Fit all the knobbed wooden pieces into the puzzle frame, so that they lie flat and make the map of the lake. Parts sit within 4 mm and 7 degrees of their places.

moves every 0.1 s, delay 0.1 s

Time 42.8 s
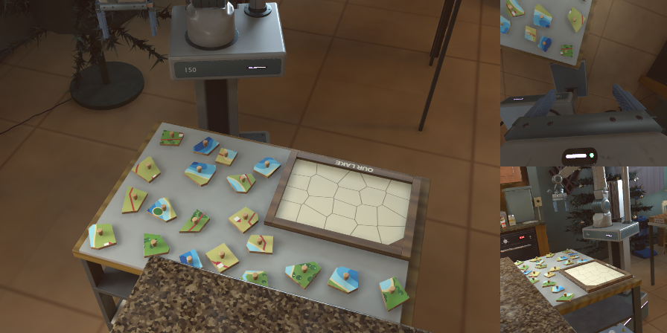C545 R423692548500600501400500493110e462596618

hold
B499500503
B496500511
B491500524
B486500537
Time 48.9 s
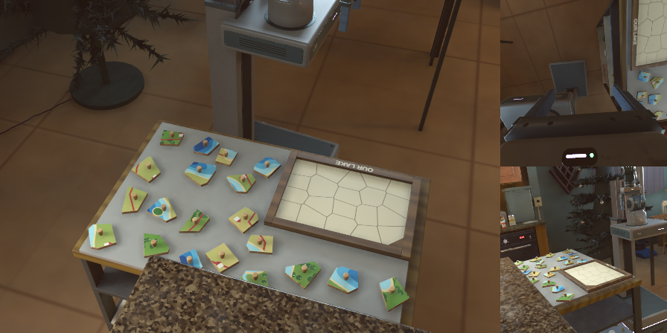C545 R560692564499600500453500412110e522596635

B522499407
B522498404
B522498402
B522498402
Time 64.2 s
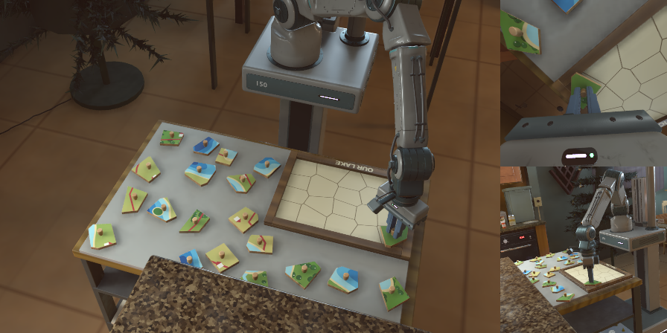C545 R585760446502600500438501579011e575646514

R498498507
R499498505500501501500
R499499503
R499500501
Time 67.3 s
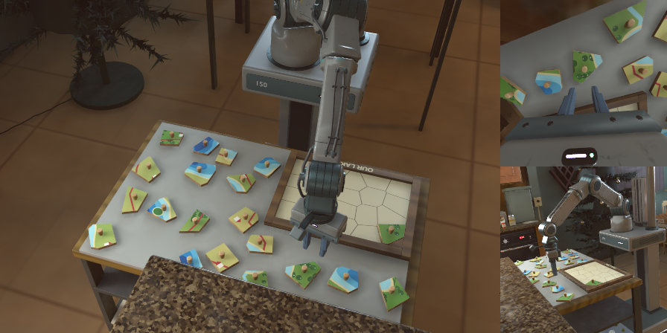C545 R526754424501600501409500541030e540651500

R434504476500484500500
R444507479500487501500
R458509484500490501500
R477509491500494500500
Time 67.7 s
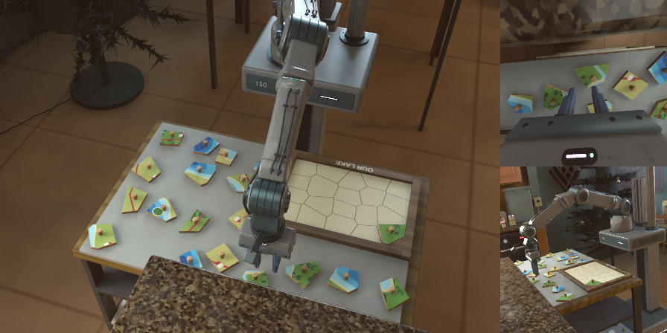C545 R506757416500600501403500526030e524664495

R490507496
hold
hold
hold
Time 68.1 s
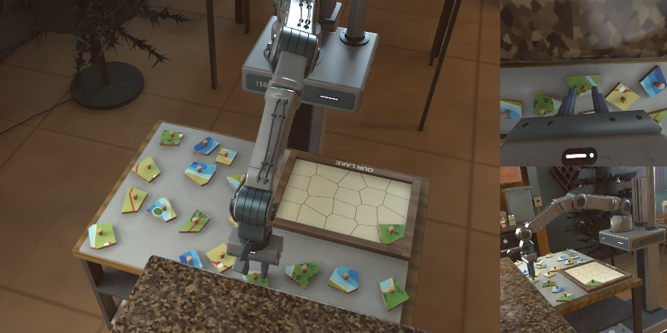C545 R504759415501600501403500524030e522667494

hold
R501503501499500500500
R501505502
R501508502
R500510501
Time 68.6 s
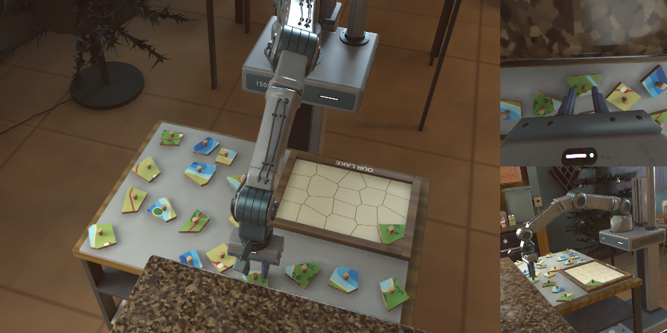C545 R504760416501600500403500524030e522667494

R500510501500500501500
R500507500
hold
hold
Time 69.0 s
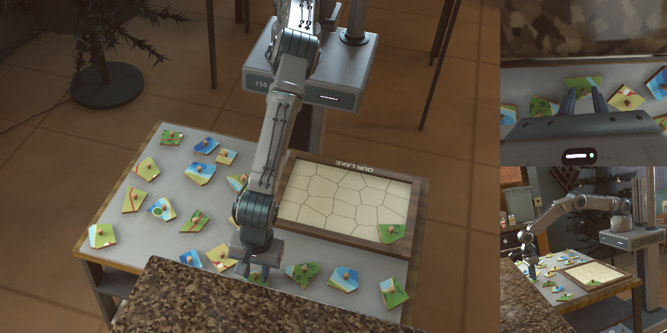C545 R504764416500600500403500524030e523669494

hold
hold
R500500500500500500470
hold
hold
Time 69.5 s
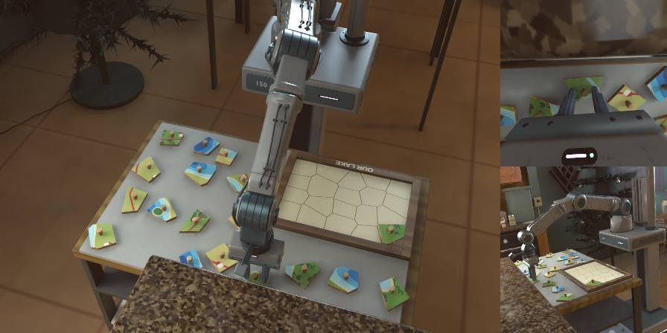C545 R504764416500600500403500524012e523669494

hold
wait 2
R500494501
R501487501
R505478502
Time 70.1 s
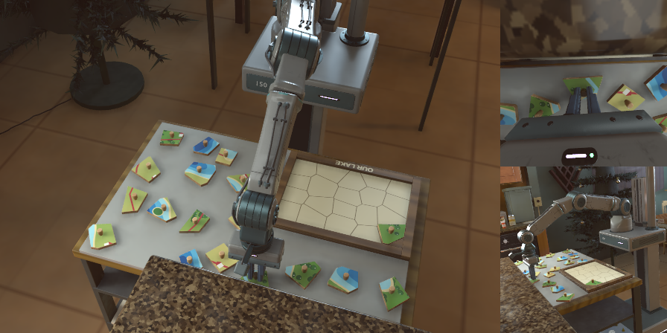C545 R504761416500600500403500524011e523667494

R511474505
R525476512500501500500
R540482520
R551490524500501500500
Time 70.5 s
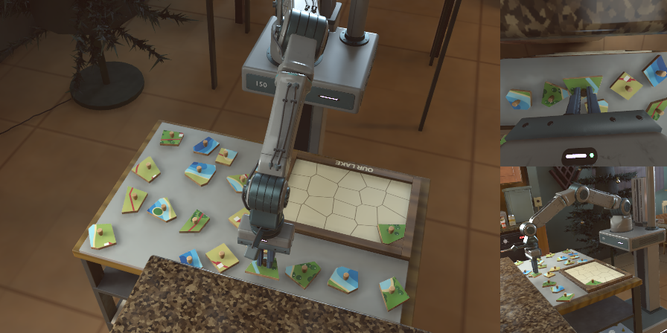C545 R514752421500600500403500525011e530654498

R556496526500501500500
R557500527501501500500
R557500527501501500500e537480515
R557500527
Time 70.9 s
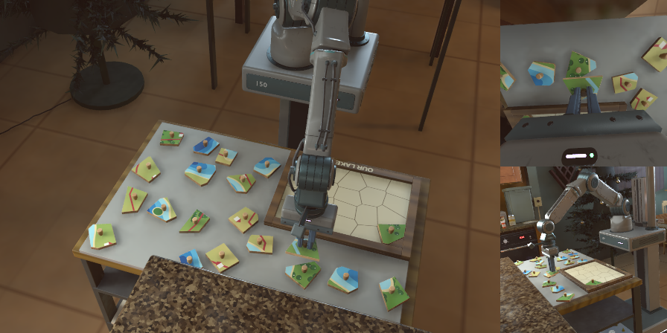C545 R538751432499600500403499526011e544643505

R557500527500502500500
R557502527
R554505526
R546511522
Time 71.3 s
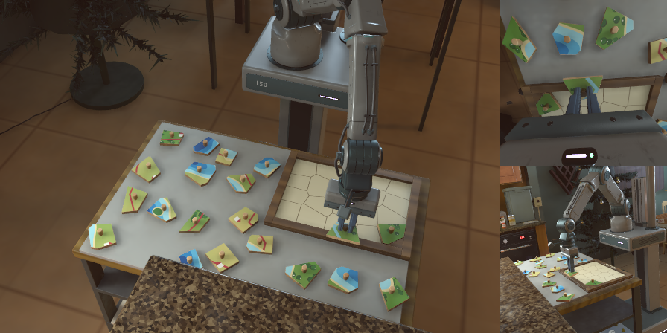C545 R561752444499600500404499528011e558637512

R535514517501501499500
R520513510
R508509503
R501505500
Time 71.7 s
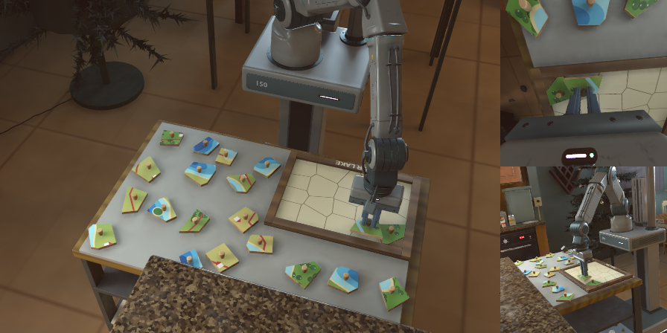C545 R571758449500600501404499529011e563639513

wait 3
R500500500
hold
hold
R499501500499500501500
R499502500
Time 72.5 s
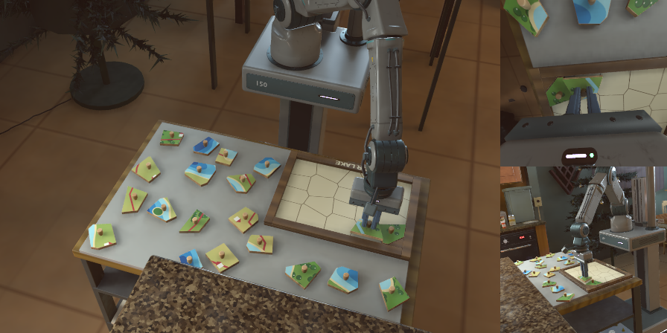C545 R571758449500600501404499529011e564639513

R500503501
R500504500
R500505500
R500505499
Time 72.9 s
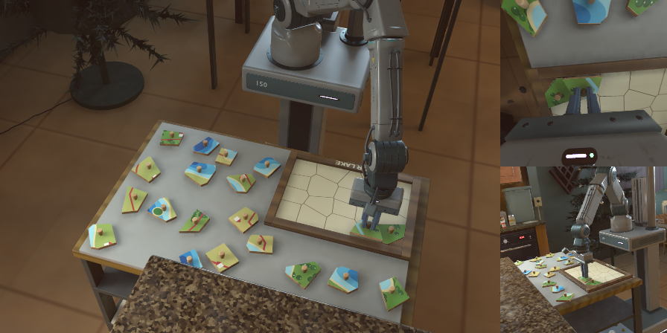C545 R571760449499600500404499529011e564640513

R500505499
R500505499
hold
R500501500
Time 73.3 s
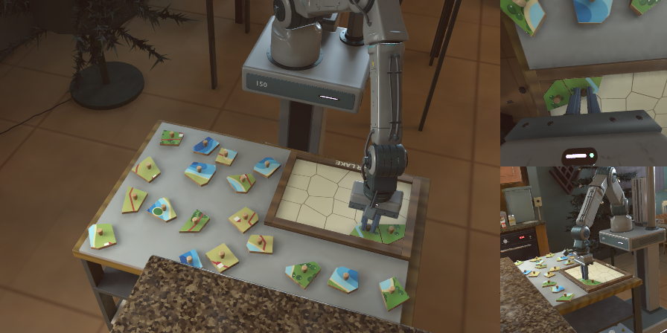C545 R571762449499600500404499529011e564641512

hold
hold
R500501500500499500519
hold
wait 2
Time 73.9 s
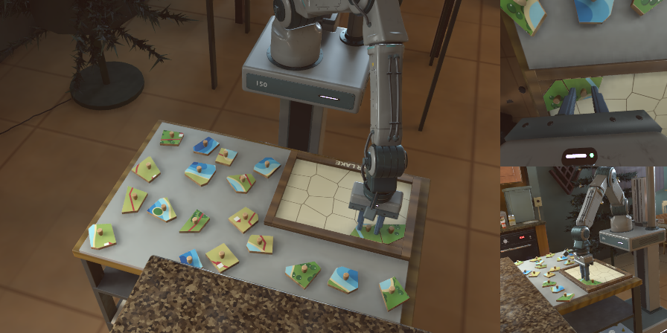C545 R571762449499600500404499528030e564641512

hold
hold
R500495500
R499490500
R494485500
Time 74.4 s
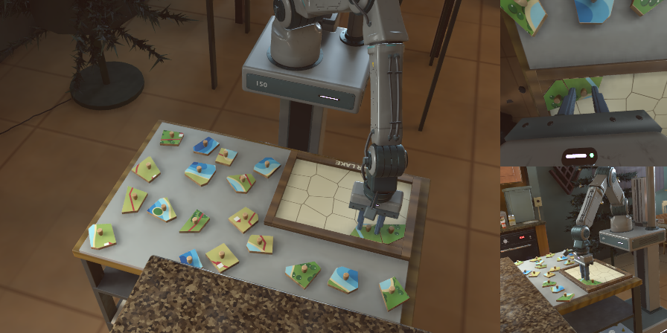C545 R571760449499600500404499528030e564640512

R486483500499499500500
R469484500498496501500
R453489501498494501500
R440494500497493501500
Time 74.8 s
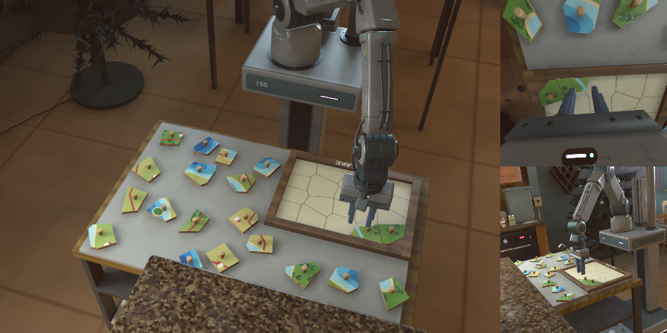C545 R559754449498600498403499523030e557634514

R435498500496492501500
R434499500496491500500
R434500500497491500500
R433500500497492501500
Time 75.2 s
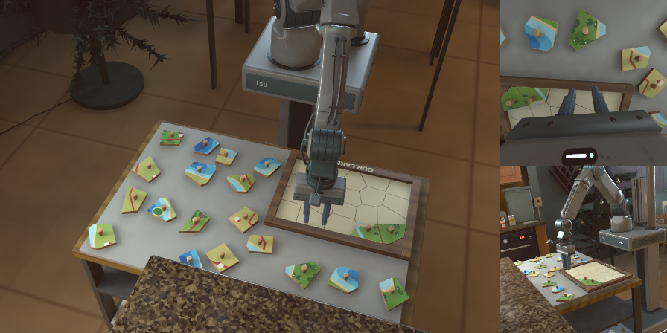C545 R531753448499600492401500511030e539631513

R433500500496492501500e458499501
R434499500496491500500e456500502
R433500500496492500500
R434500500496492500500
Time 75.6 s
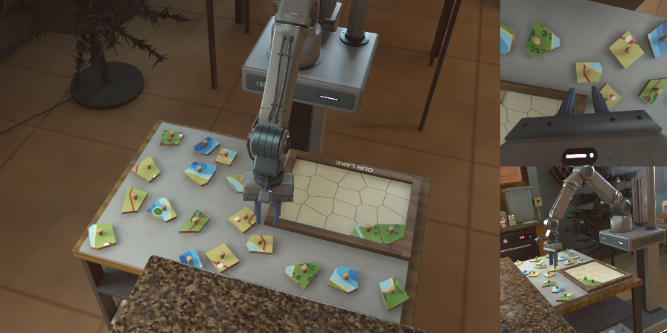C545 R504753447500599486400500499030e520631513

R434500500496492500500
R434499500496491500500
R434500500496491500500
R434500500496492500500
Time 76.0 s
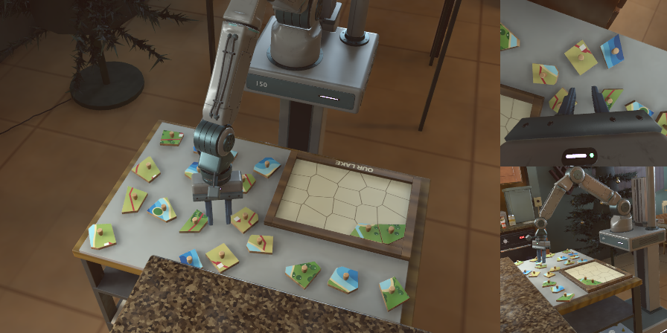C545 R476753446503598481401500486030e499634516

R434500501497492499500
R434499501497492499500
R434499500496491499500
R435500500496491499500
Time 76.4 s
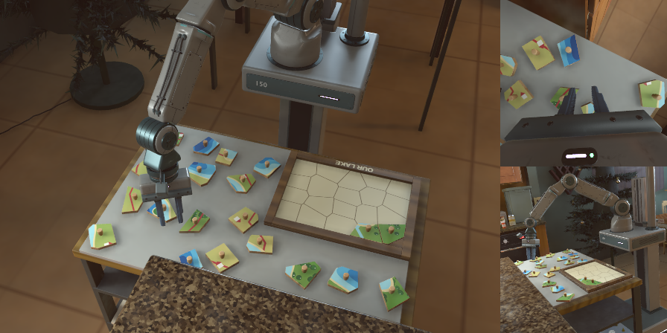C545 R448753446507597477403501474030e480644521

R435501500496492499500
R436504500496492499500
R439508500496492499500
R450513500497494499500
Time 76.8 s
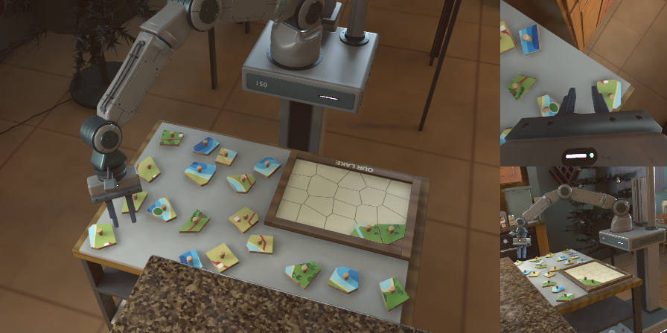C545 R421755445512595473407501462030e464663524

R464515500498496500500
R481515499
R493515499499499500500
R499512499
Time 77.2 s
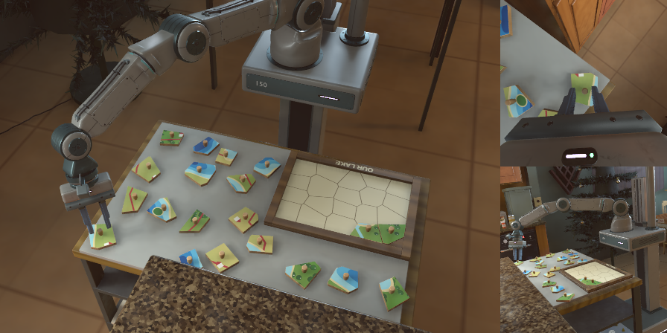C545 R411761445514595472409501458030e460679523

R500508499
R500503499
R500501500
hold
